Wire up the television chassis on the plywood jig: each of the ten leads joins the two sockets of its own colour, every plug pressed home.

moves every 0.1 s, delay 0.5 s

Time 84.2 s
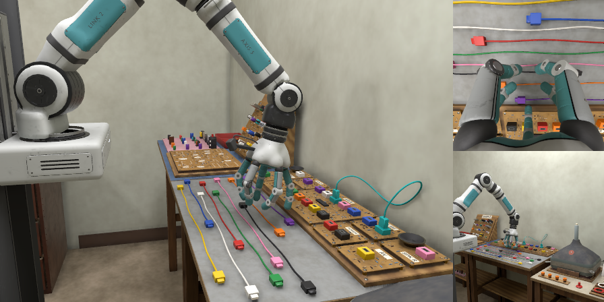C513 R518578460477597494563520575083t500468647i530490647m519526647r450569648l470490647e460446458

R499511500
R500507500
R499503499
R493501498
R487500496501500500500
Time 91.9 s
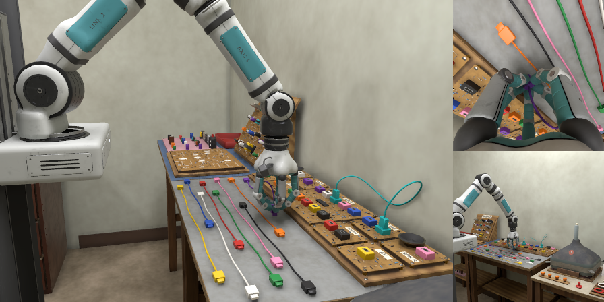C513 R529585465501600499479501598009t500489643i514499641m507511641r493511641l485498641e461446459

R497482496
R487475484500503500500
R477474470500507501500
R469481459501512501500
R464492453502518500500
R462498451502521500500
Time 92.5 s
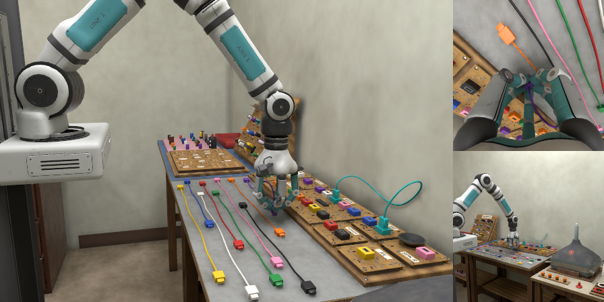C513 R529581464501600499479501598009t500489644i514499641m507511641r493511641l485498641e459444459

R466499456502523501500
R488499483502524501500
R514500513501525500500
R532500534501525500500
R538500543502525499500
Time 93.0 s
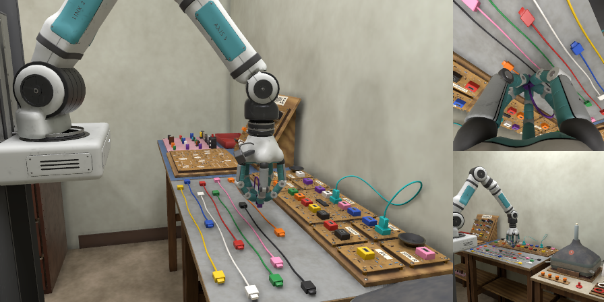C513 R512574442501600502505498600009t500489644i514499641m507511641r493511641l485498641e444435449

R540499546502526499500
R539499547502526499500
R539499547502525498500
R540499546502525497500
R540499546502524497500
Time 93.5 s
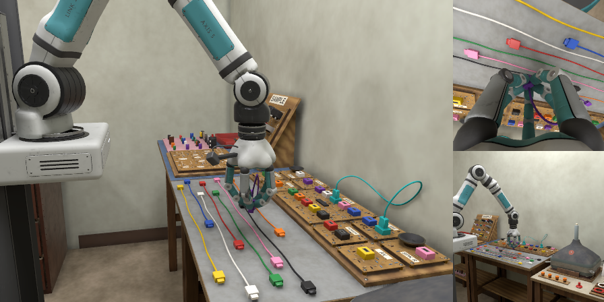C513 R517574447502600504546495588009t500489644i514499641m507511641r493511641l485498641e449437451

R539499546502523498500
R539499546502522498500
R539500545501520498500
R537500543501515498500
R534500540501509498500
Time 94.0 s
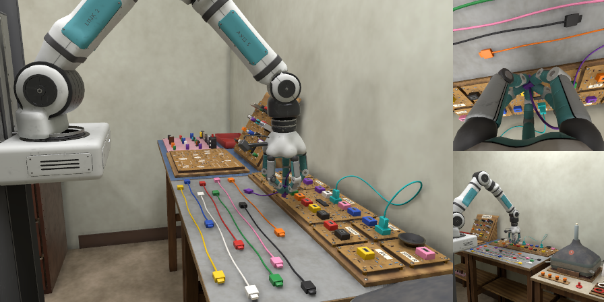C513 R540574472507600505582492557009t500489644i514499641m507511641r493511641l485498641e460446462

R525500529501504499500
R515501517
R507500507
hold
hold
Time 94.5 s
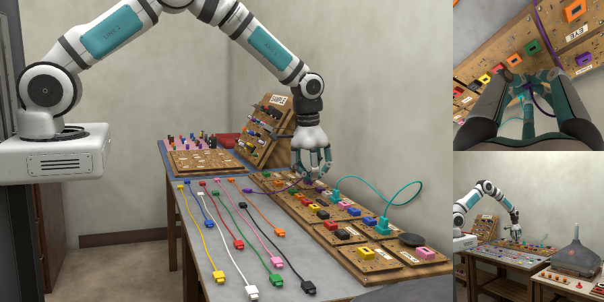C513 R562574497511599503596489525009t500489644i514499641m507511641r493511641l485498641e471461474

R499499498500500499500
hold
hold
hold
hold
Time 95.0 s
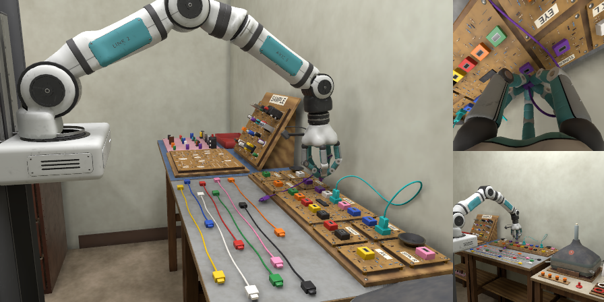C513 R568575504511599504597488523009t500489644i514499641m507511641r493511641l485498641e474466476

R499503499500501500500
R499507500
R499508500500501500500
R500506499
R500505499
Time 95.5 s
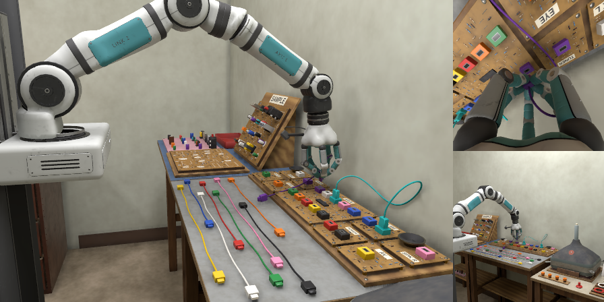C513 R568575504512599503597488523009t500489644i514499641m507511641r493511641l485498641e474466476

R499505499
R499504499
R499503499
hold
hold
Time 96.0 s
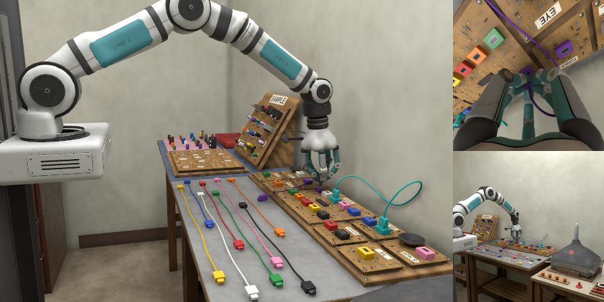C513 R568579504512599503597488521009t500489644i514499641m507511641r493511641l485498641e475468476

Rt500507496i492499497m496493497r504494497l509500497
R499502499t500519486i476505484m486480483r514480483l525504483
Rt500529475i465508468m479470467r521470467l536507467
Ri464508467l537508466
R499502499r520471468
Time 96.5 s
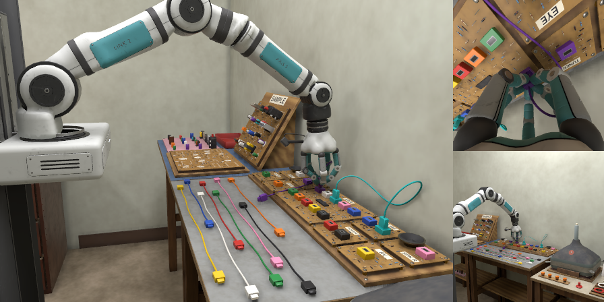C513 R568580504512599503597488521009t500489644i514499641m507511641r493511641l485498641e475468477

R499504499l536508467
R499506499
R499508499
R499509499
R499511499
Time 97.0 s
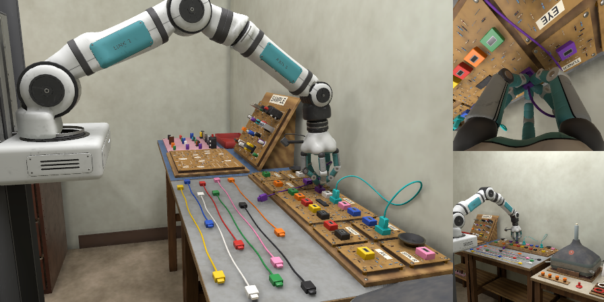C513 R568580504512599503597488521007t500489643i514499641m506510641r494510640l486498641e475468476

R499510499
R499512499
R499514499
R499517499
R499519499
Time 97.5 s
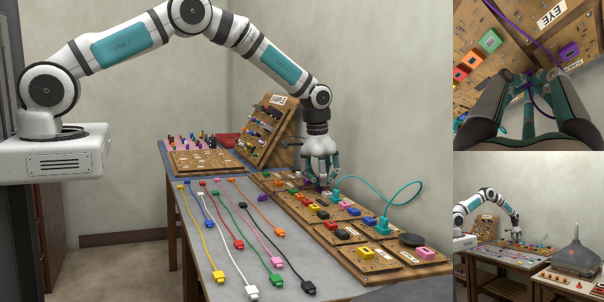C513 R568582504512599503597488521007t500490643i514499641m506510641r494510640l486498641e476469477

R499521499
R499524500
R499526500
R502501500500500500500
R501501500500500501500
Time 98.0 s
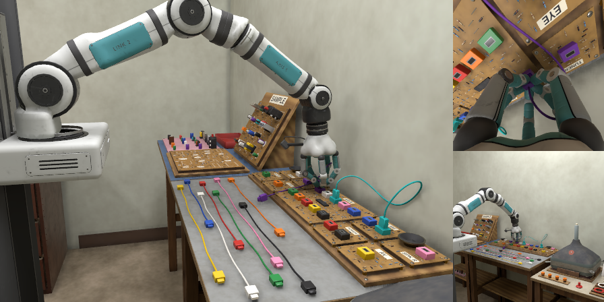C513 R568582504513599503597487521006t500490643i514499640m506510641r494510640l486499641e476470477

hold
hold
hold
hold
R499499499500500500500
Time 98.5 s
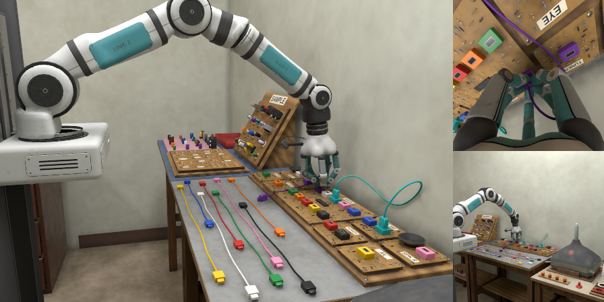C513 R568582504512599503597488521006t500489643i514499641m506510641r494510640l486498641e476470477

hold
hold
hold
Ri465508468r519472468
Rt500523482i470506476m484476476r516476476l531506476
Rt500507495i486501494m494490494r506490494l515501494
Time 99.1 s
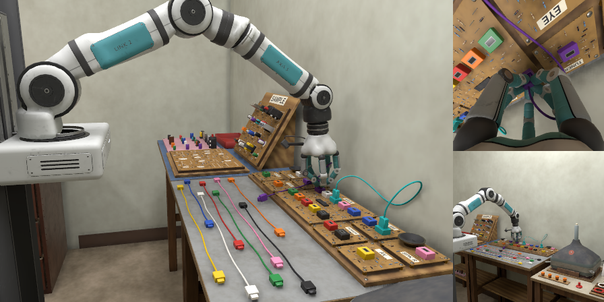C513 R568582504511599503597488521006t500490643i514499641m506510641r494510640l486499641e476469477

Rt500492502i503496504m505504504r495505504l497496504
Rt500489504i507494506m507508506r493508506l493495506
R499502499t500489503i508494505m508509505r492509505l493495504
R499503499t500493502l494495503
Rt500498500i502499501m502502501r498502501l498499501
R499498499t500501500
R499496499r501499500l501501500
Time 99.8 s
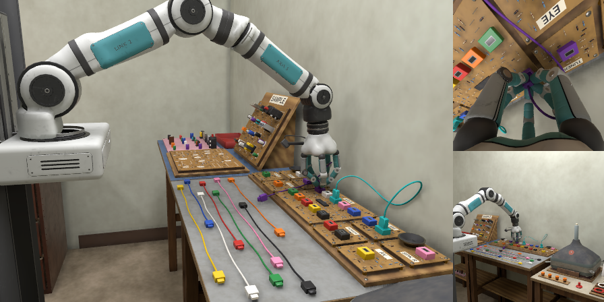C513 R569581504512599503597488521016t500483645i517496644m509513644r491513644l483496645e476469477

R499493499l501501499
R499490499
R498487499
R495487498
R491489497
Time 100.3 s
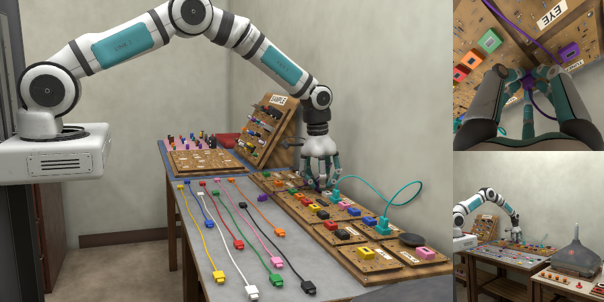C513 R568582504512599503597488521029t500478647i522493647m514518647r486518647l478493647e476469477

R486491496
R480492494
R474492492
R470491491
R478493494
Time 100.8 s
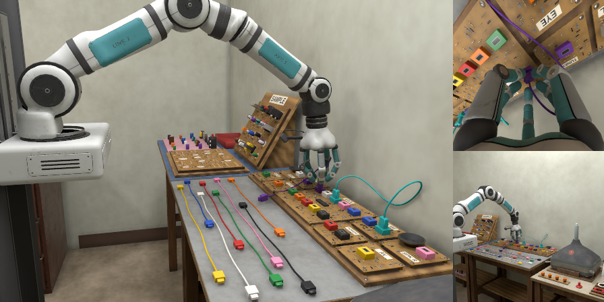C513 R566576504512599503597488521028t500478647i521493647m513518647r487518647l479493646e473465476

R491496497
hold
hold
hold
R492494497t500499500r500501500l499500500
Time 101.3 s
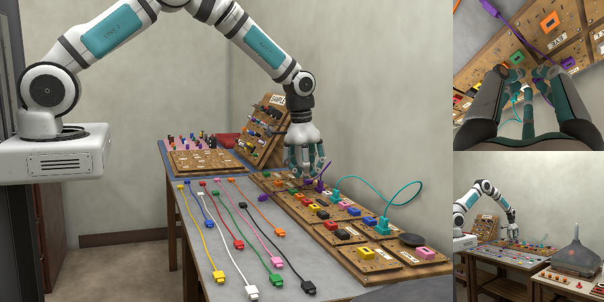C513 R554572501512599503597487521028t500478647i521493647m513518647r487518647l479493646e465453474

R482490495500499500500t500496500i504499500m502503500r498504500l496499500
R467489492500495500500t500492500i507498500m504506500r496506500l493497500
R455494490500490501500
R454504496499481503500t500496500
R462515503498475504500
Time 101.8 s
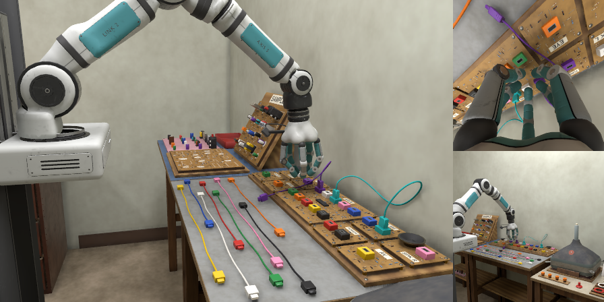C513 R551571500512599503597488522029t500478647i521493647m513518647r487518647l479493646e464452474

R476520505498480503500l499500500
R487517504499489501500
R494510501500496501500
hold
hold
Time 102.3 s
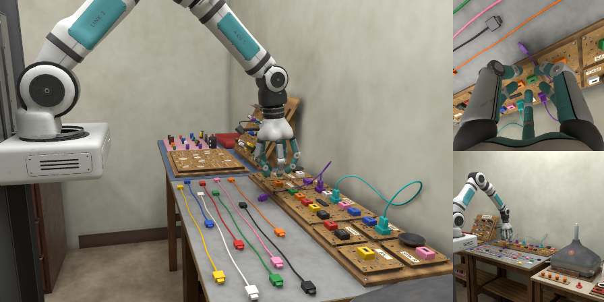C513 R530573499507600504586492550043t500470647i528491647m517524647r483524647l472491646e454443472

hold
hold
Rt500493500i495502499m508511500r492511500l505502500
Rm513518504r486518504
Rm513518504r486518504
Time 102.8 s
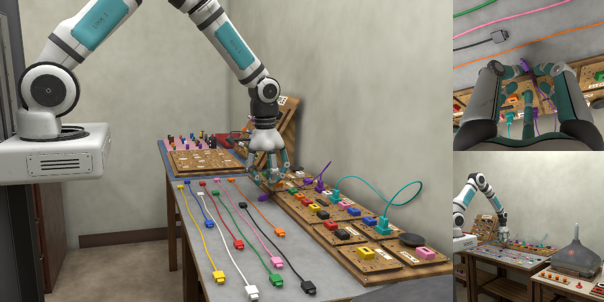C513 R528577500506600504583493555043t500470647i528491647m517524647r483524647l472491646e455444473

Rm513519502r486518502
Rm514519500r486519500
Rm514519498r486519498
Rm514519496r486519496
Rm514519494r487519494
Rm514519493r487519493
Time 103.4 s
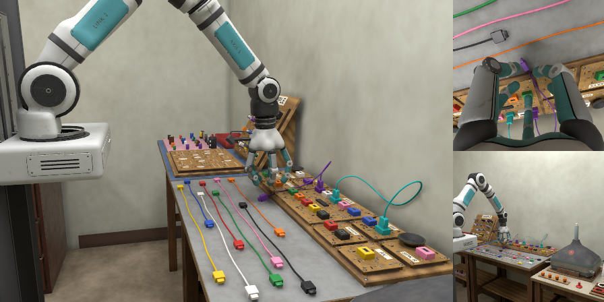C513 R528577500506600504583493555078t500464647i524493646m531543651r469542651l477492646e455444473

Rm513518491r487518491
Rm513518489r487518489
Rm512517487r488516488
R499500499500501500500m510513489r491512490
R497507497500508500500r494509493
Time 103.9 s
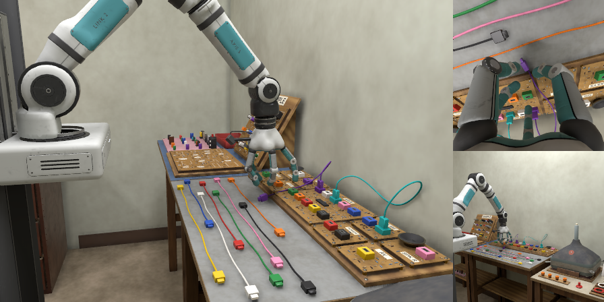C513 R528577500506600504583493555126t500464647i523493646m552571646r449571645l477493646e455444473

R496514495500515500500
R496518496500516500500
R497519497500513500500
R498517498500507500500
R499514499
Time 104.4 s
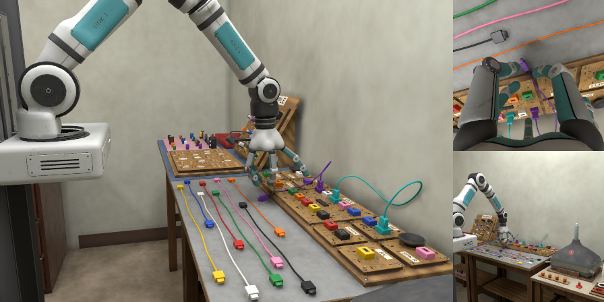C513 R528579500506600503586493551158t500464647i523493646m568593631r433592631l477493646e456444473

R499509499
R500504499
R499502499m500501500
hold
R499499499m499501500
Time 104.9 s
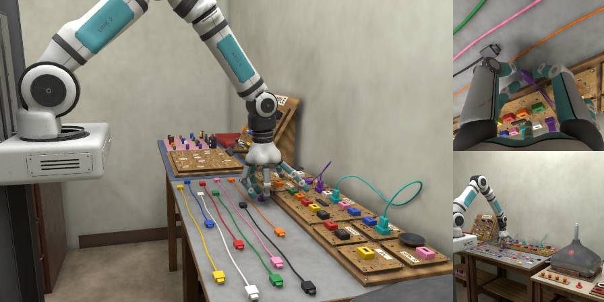C513 R527588499506600502594494534158t500464647i523493646m569594630r431595629l477493646e460449475

Rm499499501
Ri491503500l509503500
Ri485505495l516505494
Ri481506489m500497501l519506489
Ri481506488m499496502l519506488
Ri482505487m499495503l518505487
Ri482503487l518503487
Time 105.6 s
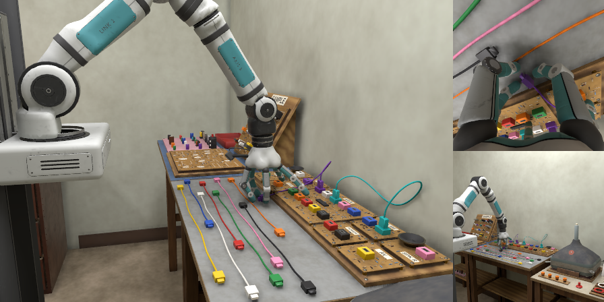C513 R527590499506600502594493534158t500464647i523493646m569596629r431595629l477493646e461449475

Ri482501487m501499500
Rm502501499
Rm503502497
Rm503503497
hold
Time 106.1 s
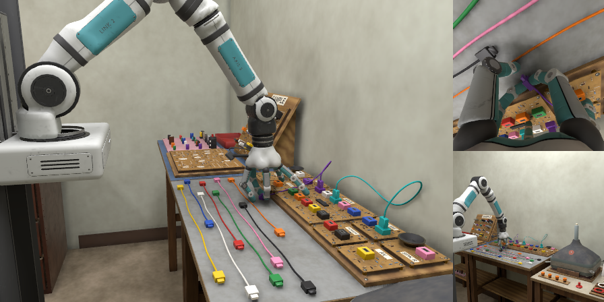C513 R527590499506600502594493534158t500463647i511499641m568593631r431595629l490499641e461449475

hold
R498496499m498499502
R495492499
R488488501500501499500
R480486504501503499500m499499501
R471490507501506499500
R466496509500509500500
R464499509500511500500
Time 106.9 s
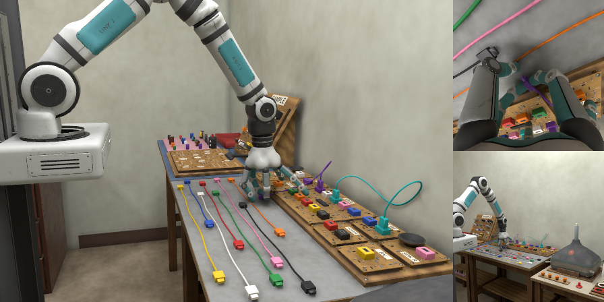C513 R526589499506600502594494534158t500463647i511499641m570596628r431595629l490500641e460448475

R464499509500513499500
R464498509501513499500
R464498509501513499500
R464499509500513499500
R464499509500512499500
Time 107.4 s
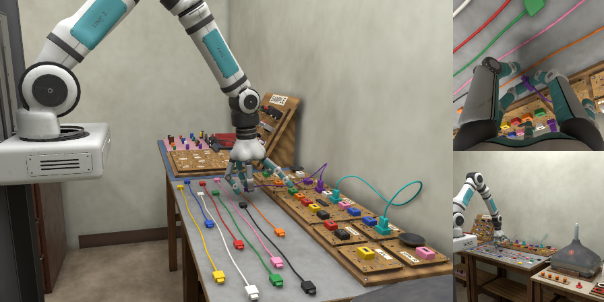C513 R513585503508600502597492523158t500463647i511499641m569595629r431595629l490500641e450441476

R468499508500509500500
R473499507501506500500
R480500504
R489499502
R501499500
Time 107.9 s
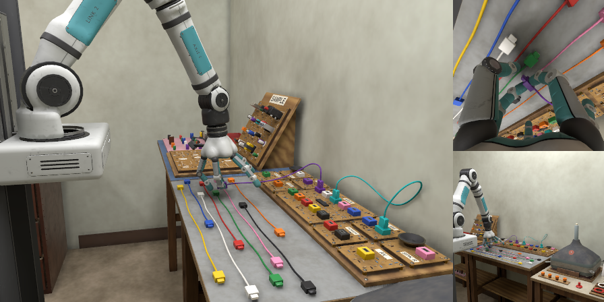C513 R493585509511599500599489499158t500463647i511499641m569595629r431595629l490500641e439436479

R511499499
R523499498
R532499496
R537499496
R537500496
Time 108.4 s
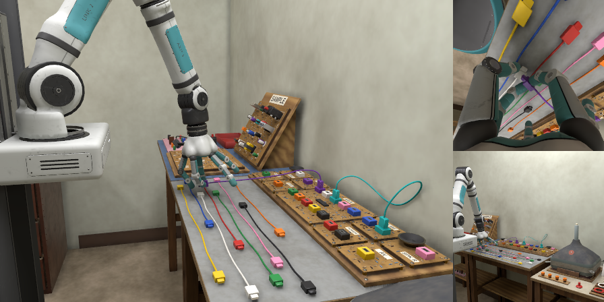C513 R483584512511599500599489491158t500463647i511499641m569595629r431595629l490500641e435434480

R535503496
R531507497
R519510498
R507511499
R500507499
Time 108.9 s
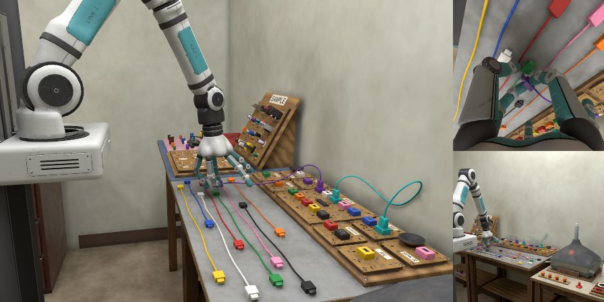C513 R500585510510599500599490491158t500463647i511499641m569595629r431595629l490500641e444439480

hold
hold
hold
Ri509497500l491497500
Ri509496500l491496500
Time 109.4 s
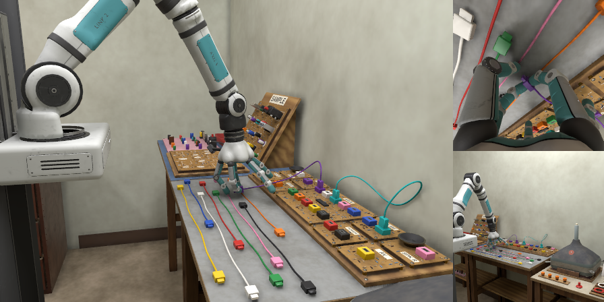C513 R509589510510599500599490491158t500464646i511499641m569595629r431595629l490500641e451444481

Ri509496500l491496500
Ri509496499l491496499
Ri513495503l487495503
Ri514494505l485494505
Ri511495506l489495506
Ri505497504
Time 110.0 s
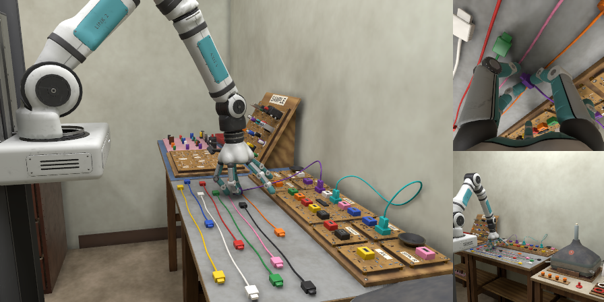C513 R509589510510599500599490491158t500464646i518496640m569595629r431595629l483496640e451444481

hold
hold
R500499499499500499500t500503500i498500500m482475517r518475517l502500500
R500496499499501499500t500505500i496501500m480472517r520472517l504501500
R500492499m480473514r520472514
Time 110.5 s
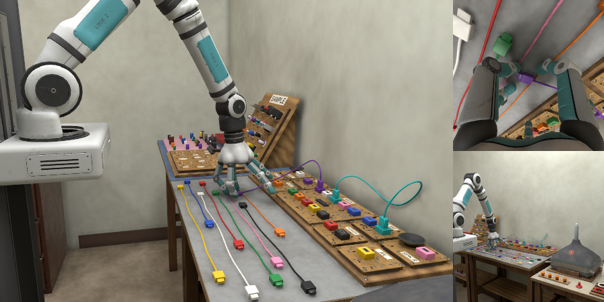C513 R509589510510599500599490491158t500464646i534489646m569595629r431595629l467490646e451444481

R499488498m487482505r512483504
R498487498m490486502r508488501
R499486499m492489500r507490500
R499487500m493490500r507490500
R501487499500500501500m493491500r507491500
R506488498500500507500m493491500r507491500
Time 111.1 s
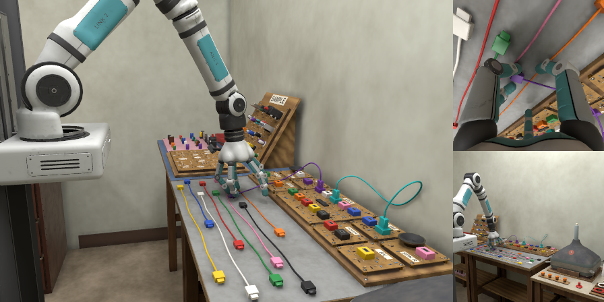C513 R509587510511599499599489490118t500468646i530490646m550569645r451568646l470490646e449442481

R511489498501500511500m493490500r507491500
R509493499501500508500m493490500r507490500
Rm493490500r507490500
Rm493490500r507490500
R499499499500500500500m493490500r507491500
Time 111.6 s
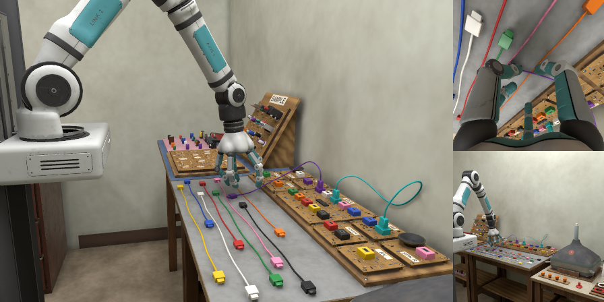C513 R510580509507600499599493490090t500469646i530490646m537551646r463551646l470490646e447440479

Rm493491500r507491500
Rm493491500r507491500
Rm493491500r506491500
Rt500503499i495502499m498497499r501498499l504501499
R498499499500497500500t500500501i500500501m501500500r499500500l500500501
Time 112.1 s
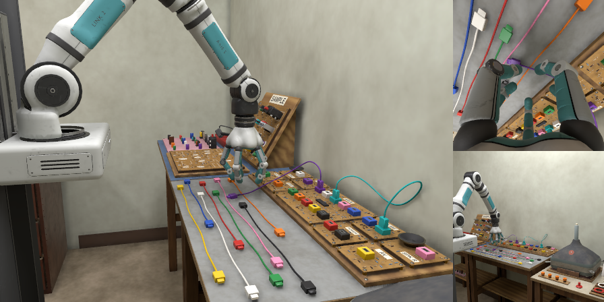C513 R512578509500600499600500491069t500469646i530490646m528539646r472539646l470490646e450441478

R494498497501482500500t500499500i501500500m500499500r501499500
R489498495501467500500m498497501r502497501
R487498494500460500500t500499500l499500500
R488498494500462501500i499500500m499499500r501499500l501500499
R492499496500476501500i501500500m499499500r501498500l499500500
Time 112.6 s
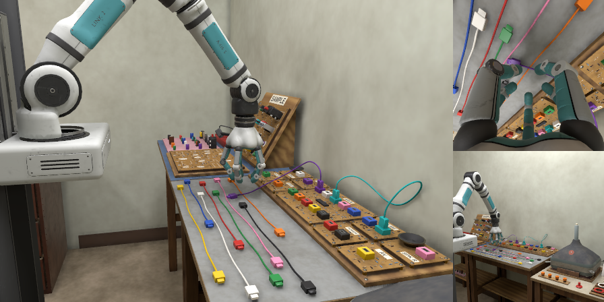C513 R512578509499600499600501492051t500470646i527491646m520528646r479529646l472491646e450441478

hold
Ri501500500l499500500
Rr501499500
hold
hold
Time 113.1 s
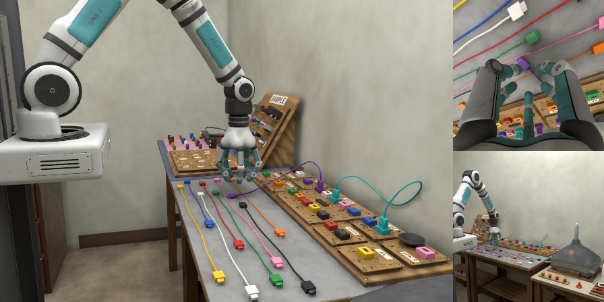C513 R507578507499600500587501549049t500468647i529491646m519526647r480527647l471491646e447439477

R499507499500502500500t500501500m499499500
R499515499500503500500t500506498i493502497m495493497r505494497l507502497
R499520499t500501500i499500500m499499500r501499500l501500500
R498520498501502500500t500503499i495501499m497496498r503496498l505501499
R499516499t500508497i489503496m493490495r507490495l511504496
R499511499t500499501i501500501m501502501r499502501l499500501
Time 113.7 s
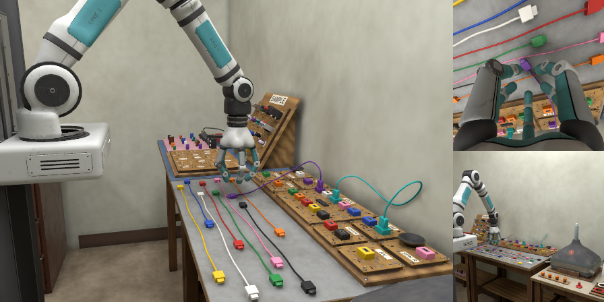C513 R507579507499600499586501550047t500469647i530491646m518525647r482525647l470491646e447440477

R499507499i504499502l496499502
R499504499
R500503499
Rt500497500
R500500499t500498501
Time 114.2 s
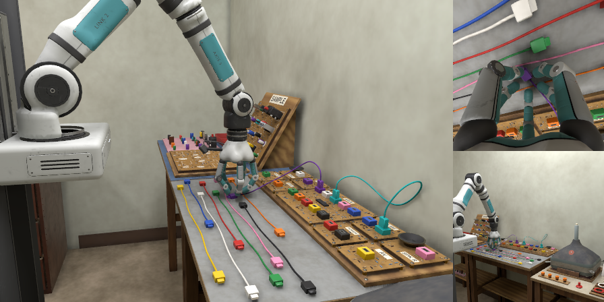C513 R506589507499600500588501548028t500476644i521493644m512517643r488517643l479493644e453444480

Rr499501501
hold
Ri490503500l510503500
Rt500499500i489504499l511503499
Ri481506490l519506490
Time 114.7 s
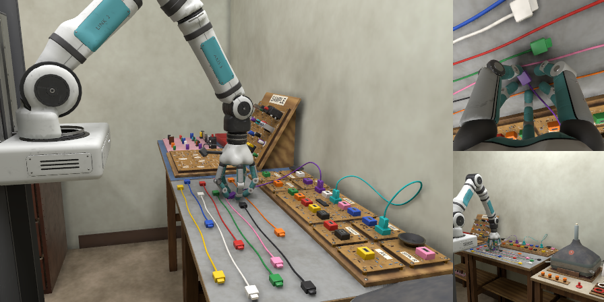C513 R506590507498600500588501548043t500470647i528491647m517524647r484523646l472491647e454445480

Ri481506489l519506489
Ri482506488r498502501l518506488
Ri482504488l518504488
Ri482502488l518502488
hold
Ri482500488
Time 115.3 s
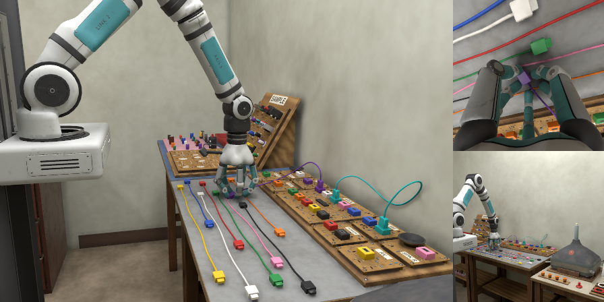C513 R506590507499600500588501548043t500470647i516496643m517524647r484523646l485495643e453445480

hold
hold
R507490503
R513481507
R510485505
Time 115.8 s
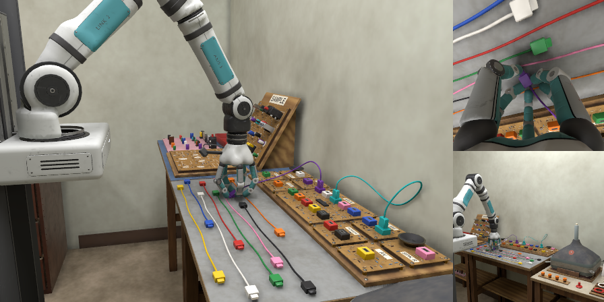C513 R506590507499600500588501548043t500470647i515499642m517524647r484523646l485498642e453445480

R503494501
hold
hold
hold
Rt500513502m494492501r506492501
